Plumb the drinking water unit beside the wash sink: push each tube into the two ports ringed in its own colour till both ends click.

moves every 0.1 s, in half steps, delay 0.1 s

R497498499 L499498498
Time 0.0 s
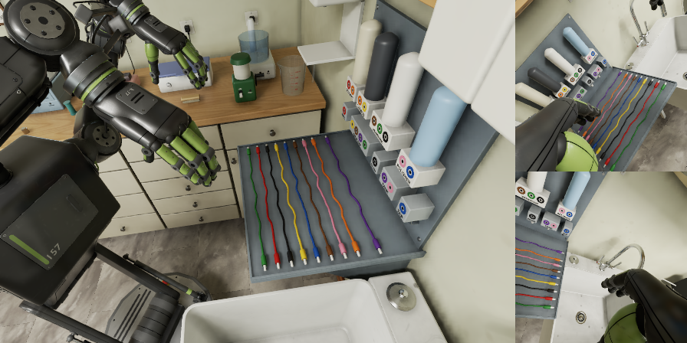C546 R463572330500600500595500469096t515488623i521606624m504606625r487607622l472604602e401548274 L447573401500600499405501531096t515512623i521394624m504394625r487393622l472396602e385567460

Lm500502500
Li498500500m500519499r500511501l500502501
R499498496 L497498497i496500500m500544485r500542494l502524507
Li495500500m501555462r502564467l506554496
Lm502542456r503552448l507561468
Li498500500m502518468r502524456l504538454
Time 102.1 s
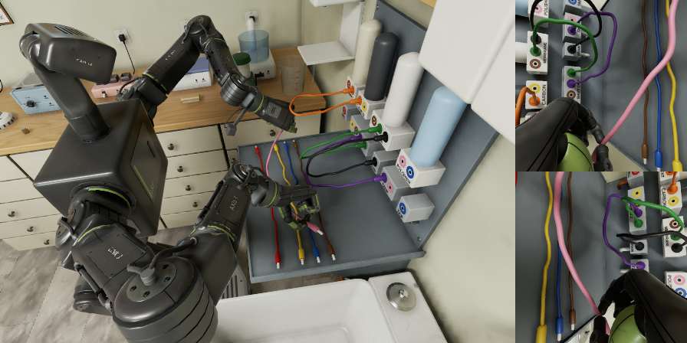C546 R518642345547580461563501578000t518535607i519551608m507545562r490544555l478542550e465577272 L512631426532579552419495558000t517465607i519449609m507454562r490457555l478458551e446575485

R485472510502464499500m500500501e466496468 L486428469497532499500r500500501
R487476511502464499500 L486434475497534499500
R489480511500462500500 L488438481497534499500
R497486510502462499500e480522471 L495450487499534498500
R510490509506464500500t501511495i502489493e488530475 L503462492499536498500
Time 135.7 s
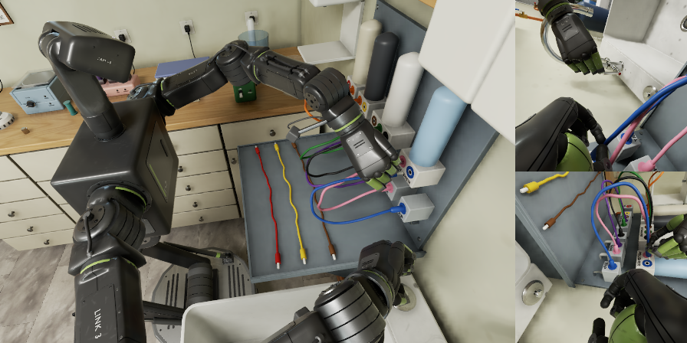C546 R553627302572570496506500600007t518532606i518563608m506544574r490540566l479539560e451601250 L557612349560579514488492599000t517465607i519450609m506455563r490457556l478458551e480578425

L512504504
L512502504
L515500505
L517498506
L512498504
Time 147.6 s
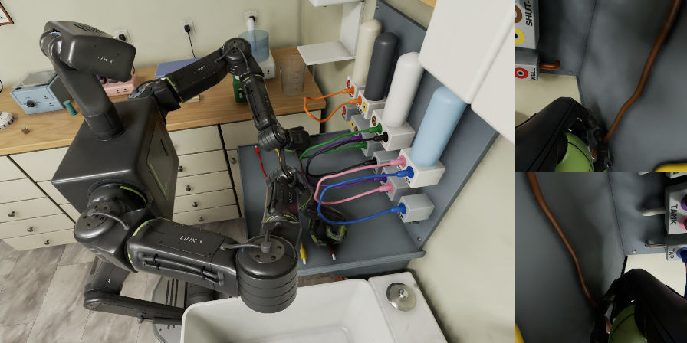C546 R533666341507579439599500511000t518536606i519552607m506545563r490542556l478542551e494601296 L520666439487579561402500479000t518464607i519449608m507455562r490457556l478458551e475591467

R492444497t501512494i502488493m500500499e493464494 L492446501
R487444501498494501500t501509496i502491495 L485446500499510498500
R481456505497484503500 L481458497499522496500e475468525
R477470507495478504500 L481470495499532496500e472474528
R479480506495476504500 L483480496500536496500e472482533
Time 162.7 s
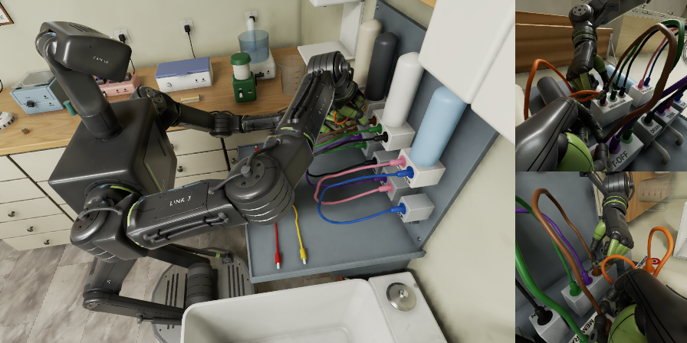C546 R559612396573565479489541591000t519536604i519551606m506545563r489543556l478542551e494582320 L556636416577525441496594534000t518463607i519449609m507455563r490457556l478458551e450660472

R486498497e496494491
R486498497
Ri504482486 Lt501484490i503516487m500500499
Lt501488493i503513491m500499499r500500499l500499499
Lt500490494i502511492
R490498497i504482486 Lt501489494l500499500
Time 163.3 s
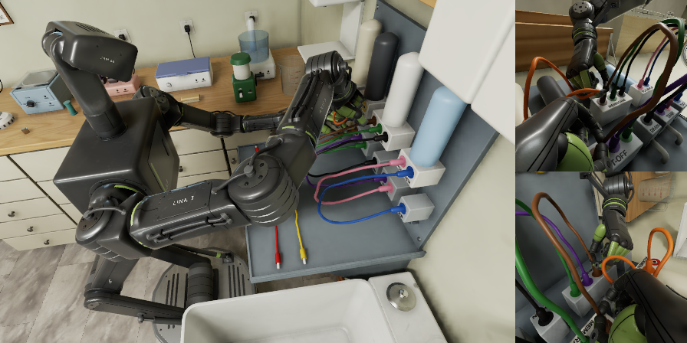C546 R558612396572566479490541591000t518537606i519552608m506545563r489543556l478542551e494581319 L556636416577525441496594534000t518464607i519449609m507454562r490457555l478457550e450660472

R488498498t502514491i503488490m500500502r500499502l500499501 Lt500492495i501506494m500500502r500501502l501501502
Rt500504497i500500497m500499504r501498506l501498505 Lt500499498i500496498m499501506r500501503l502503504
R488498498t500496499i499509499m500497508r501496507l500499506 L492496497t500504499i499490499m499502510r500504508l501503507
R484496498t500495500i499511500m500499509r500498507l501498507 L488494498t500505500i499490500m500501506r500502508l500501505
R481490501t501495500i499510500r500499505 L486492503t500505500i499492500l500501503
R479482502t500497501i499508501r500500502 L482490509i500497500m500500502r500499503l500500502
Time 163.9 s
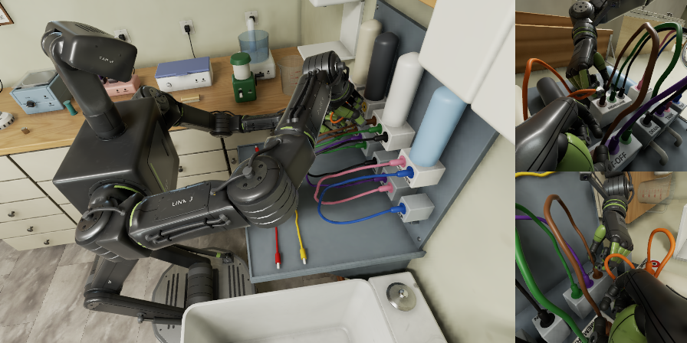C546 R555611396573566479489541591005t518532606i518562608m507543573r490540565l479539559e494580318 L554635416577525441496594534006t518468606i518438608m507456570r490460564l478460557e448660473

R470478505t500499500i499505500m500500502r500500501l500500501 L466492518t500501500r500500502
R456474502 L446494521503502501500m500500504l500500502
R437484488502506499500t500501500i500501500 L422508516509508505500m500500502
R426498471504516499500i500499500 L408522506516514509500
R420510450506524498500i500498500e482478445 L410530501523514510500e440468560
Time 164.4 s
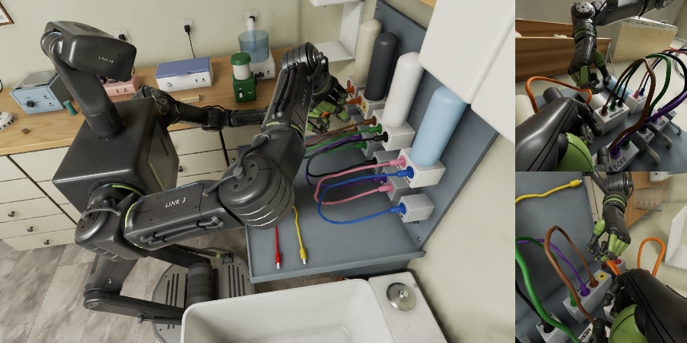C546 R542607394572565476494540592008t518532606i518566608m507543575r490540566l478539559e491576312 L538637420573531439494591540007t518469606i518437608m506456574r490460566l478461559e435657486

R419516435507530497500i500498500 L420530504528508511500
R423520429509534496500i500498500 L430526508533500508500
R429520429510536498500i500498500 L436520512535492506500
R438520430510536498500 L442516510536488505500
R447520437509534496500 L447516508534488504500
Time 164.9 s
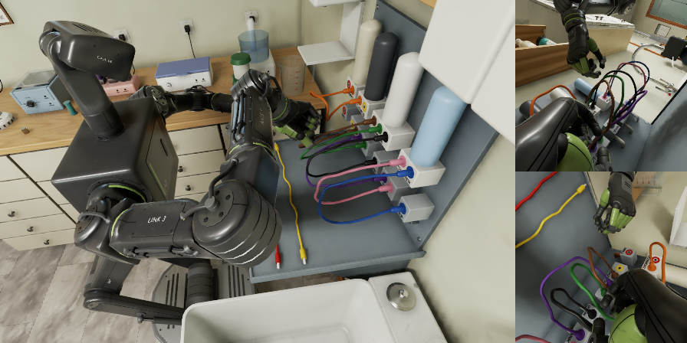C546 R522613376565566461524531592006t518532606i518563608m507543574r490540566l478539559e486572296 L519645423571554454486574566007t518469606i518437608m506456574r490460566l478461559e421639502

R465516456506524498500 L464510506525490503500
R481508473504514500500 L480504504514492503500
R488504481503510501500 L489502500508494503500
R489504483502510499500e493492494 L488502498508496503500
R489506483502510499500 L487500499509496501500
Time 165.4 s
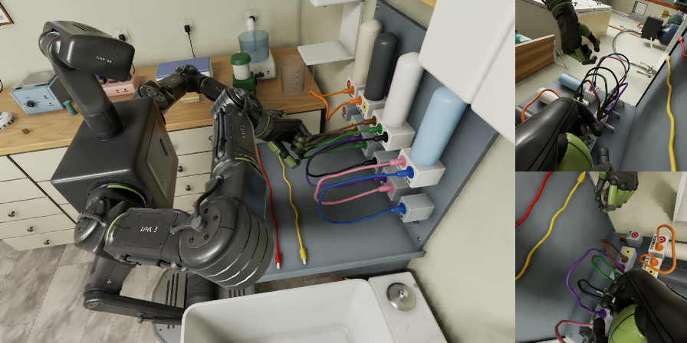C546 R516616368559567454538527588006t518532606i518563608m507543575r490540566l478539559e484572292 L513647425572562468479563575007t518469606i518437608m506456574r490460566l478461559e419624508

R486504482504510499500 L486500497509496501500
R486506482504510499500 L484502498508496503500
R488508481502510499500 L487502501508492503500
R492510480502512499500 L491504504509490505500
R494512479504514499500 L493504503507488508500
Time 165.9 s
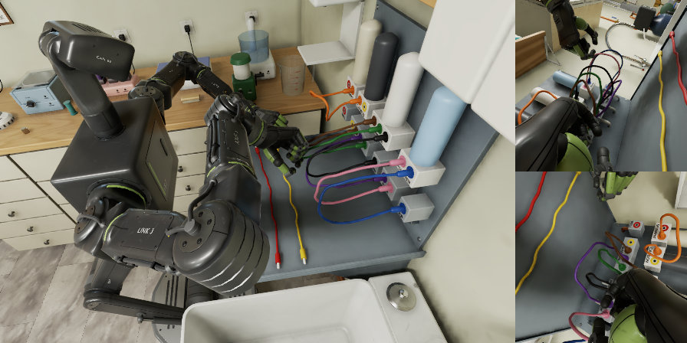C546 R513619362554567450548524584006t518532606i518563608m507543575r490540566l478539559e483572290 L510648426572566478472557577007t518469606i518437608m506456574r490460566l478461559e420611509

R494512479506514498500 L493506503507488508500
R492512480504514499500 L492504501509488507500
R493516477504516499500 L494504502509486507500
R496530469507524497500 L500504506511478511500
R499544464509530496500 L504506511514470514500e534474489
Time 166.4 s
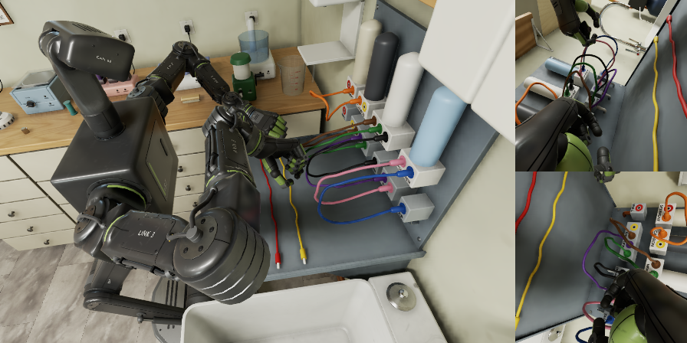C546 R512624357548569445561519577006t518532606i518563608m507543575r490540566l478539559e483574288 L510650428569572492458549576007t518469606i518437608m506456574r490460566l478461559e424603509

R502548463507530497500 L507506512517466515500e542474488
R503548464507530497500 L506504510515466516500e549474483
R504548466509530496500 L503502512515466516500e552470479
R505550468507528497500 L501504513517466515500e557468475
R505548470507528497500 L501502513516466513500e562468467
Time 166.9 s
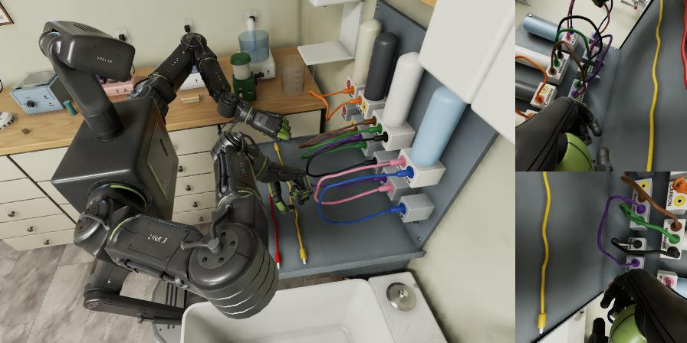C546 R513638347533572439581511558006t518532606i518563608m507543575r490540566l478539559e486582287 L511652433555580523429531564007t518469606i518437608m506456574r490460566l478461559e437595504

R506548472507528497500 L498502512515466511500e563470462
R507546474507526497500 L495502510515466511500
R505544474507526497500 L493504509516466513500
R504540477507526497500 L488506507516466513500
R503536480507524495500e507520506 L483508505513464512500
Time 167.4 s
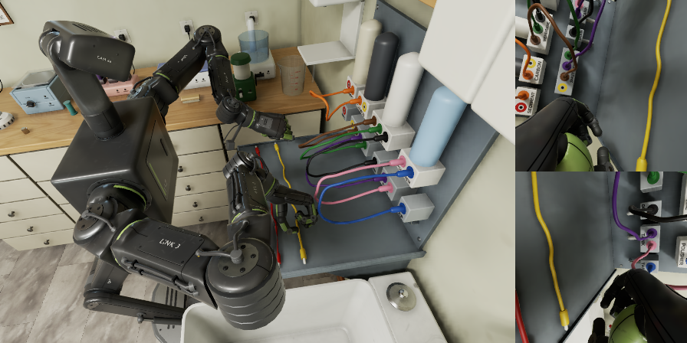C546 R515651340519576438593506536006t518532606i518563608m507543575r490540566l478539559e488590287 L509653437534580549410513541007t518469606i518437608m506456574r490460566l478461559e453588493

R499530486507524495500 L477510502513464510500
R494522491506522498500 L477510501511464511500e554492446
R491518493506520500500e507500512 L479512502506462509500e546488448
R487516494506518498500e505488517 L484514502501464508500e536494456
R487512499503514497500e505488517 L487514505500466504500e528504472
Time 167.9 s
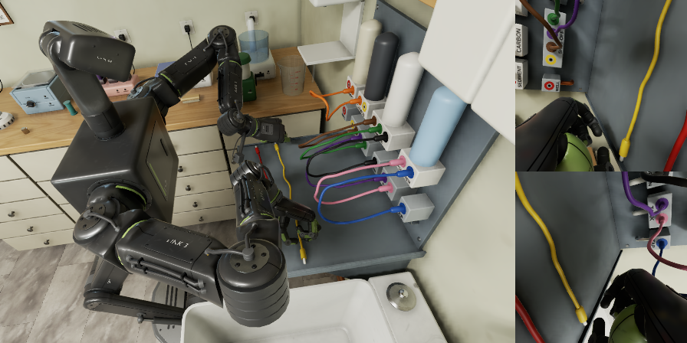C546 R513658338508580440599501516006t518532606i518563608m507543575r490540566l478539559e490592290 L502658438505579561400502506007t518469606i518437608m506456574r490460566l478461559e466586480

R486508501502510499500e505494519 L489510504499470503500
R486502501502508499500e503490514 L491508504497476503500
R488500503502506499500e503490512 L493508503496482501500
R490500502502504499500 L494506502498488501500
L496500501500492500500
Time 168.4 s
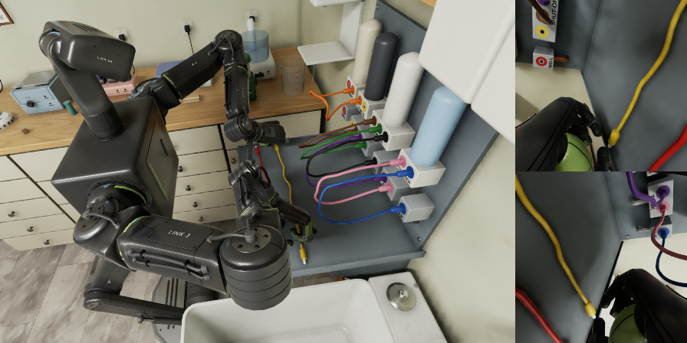C546 R510659338506580441600500510006t518532606i518563608m507543575r490540566l478539559e491590293 L500660438493580559401500488007t518469606i518437608m506456574r490460566l478461559e469589476

hold
L497498499
hold
hold
R510510505500502500500 L509512494
R521524509 L517524489
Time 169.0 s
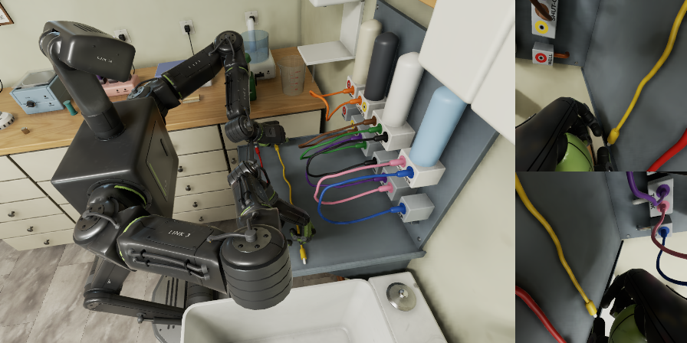C546 R512661339505580441600500509006t518532606i518563608m507543575r490540566l478539559e491590294 L501662438492580559401500486007t518469606i518437608m506456574r490460566l478461559e470590475

R520528507 L516528492
R514526503 L510524494
R505520502 L503518497
R498512501 L499512498
R496504501
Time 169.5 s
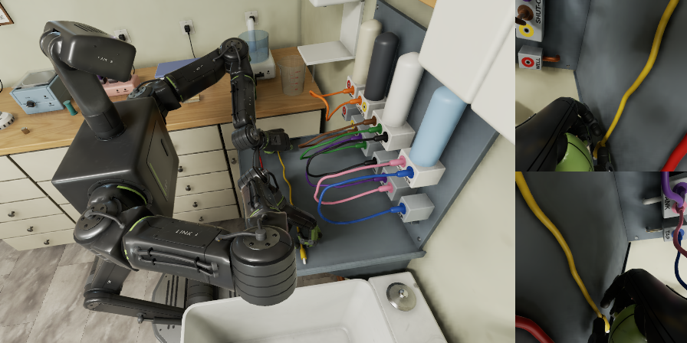C546 R515667340505580441600500509006t518532606i518563608m507543575r490540566l478539559e493595296 L503667437492580559401500486007t518469606i518437608m506456574r490460566l478461559e473594473

hold
L498498501
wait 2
R497498499
Rt500504500i501495500 L497500499t500495500i500505500
R497500499
R497502499i501495500 L498502501i500505500
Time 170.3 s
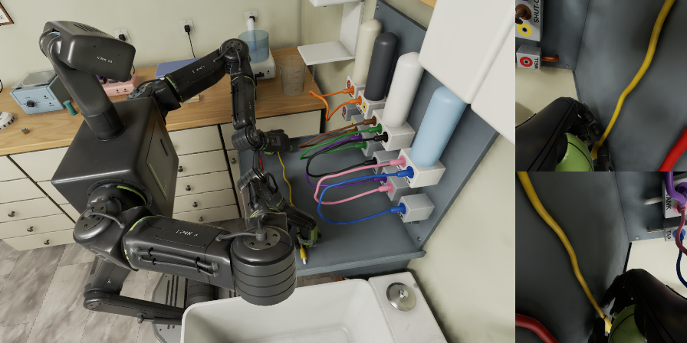C546 R514667340505580441600500509002t518535606i518559608m507543575r490540566l478539559e493595296 L503668437492580559401500486002t518465606i518441608m506456574r490460566l478461559e473594473

Ri500495500 Li501505500
R497504499t500501500 Li501505500
Rt500497500i500496500 L497500499t500504500i501505500
Ri501496500 Li500505500
Ri501496500
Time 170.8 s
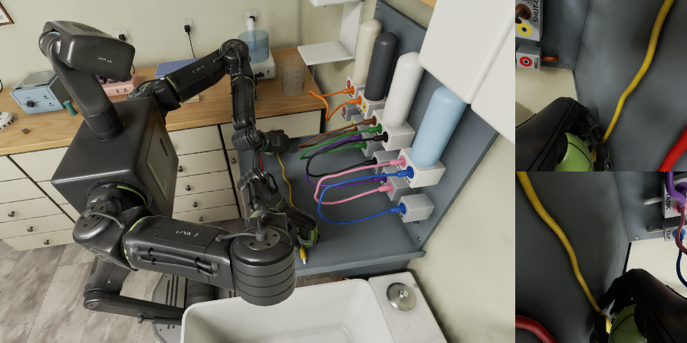C546 R515667340505581441600500509000t518535606i519555607m507543574r490540566l478539559e493595296 L503668437492580559401500486000t518466606i519446608m506456574r490460566l478461559e473594473

Ri501496500 Li501504499
Ri500496500 Li501504499
R496504500498500501500 Lt500497499i500503499
Ri500496500 Lt501489495i502509494m500500498r500500498l501500498
Lt502482491i503515489m500500497r500500497
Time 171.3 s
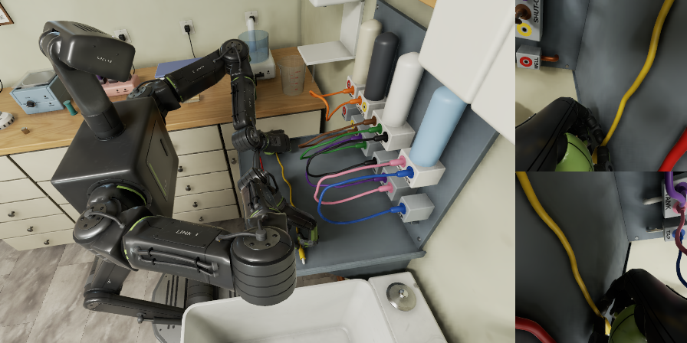C546 R515667340505580441600500508000t518533606i519551607m507543574r490540566l478539559e493595297 L503668437492580559401500486000t518467606i519450607m506456574r490460566l478461559e473594473

Rt500508497i501494497m500500498r500501499l500500499 Lt502480489i504517487m500500497l501499497
Rt502515493i503488492m500500497r500500497l501500497 Lm500500497r500500497
Rt502521488i504484487m500500497 Lm500500497r500500497l501500498
R497502499i504483487m500500497r500500497l501501497 Li504518486m500500497r500500497l500500498
R497500499m500500497r500500497l501501497 L498498501m500500497r500500497l500500498
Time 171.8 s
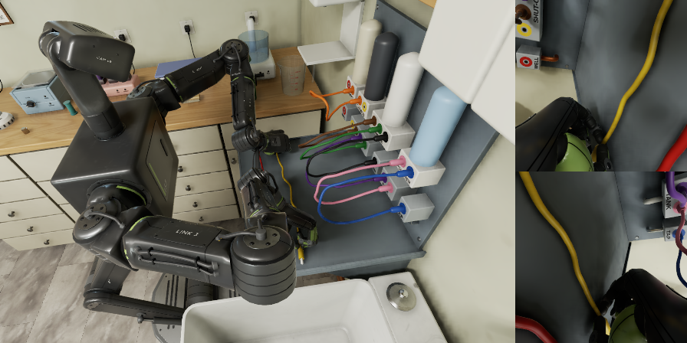C546 R515667340505580440600500509000t518535606i519551607m507543571r490540563l479539556e493595297 L503668437492580559401500486000t518465606i519449608m507456568r490460561l479460555e473594473

Rm500500497 Lm500500497l500500498
Rm500500497r500500497l500500498 Lm500500497r500499497l500499498
Rm500500497l500500498 Lt502480488m500500497l500499498
Rm500500497r500501497l500500498
Rt502519488m500500497l500501498 Lm500499498r499499499l500499499
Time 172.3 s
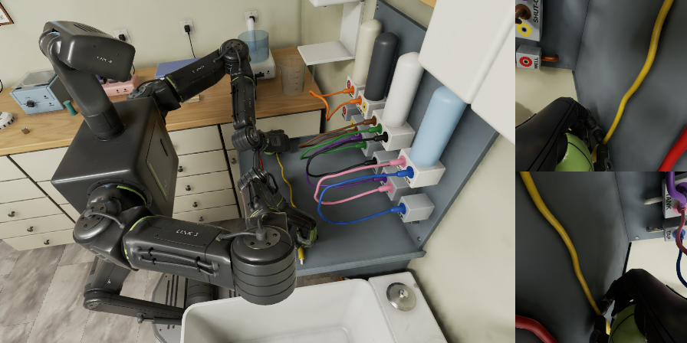C546 R515667340505580440600500509000t518535606i519551607m507543566r490540559l479540553e493595297 L503668437492580559401500486000t518465606i519449608m507456564r490459557l479459552e473594473

Rm500500497 Ll500499499
Rm500501498r499501499 Lr500499499
Rl500501499 Lr500499499
R497498499m500501499r500501499 L497498499
R497492499r500501499 L496490500r500499499
R495480498 L496478500
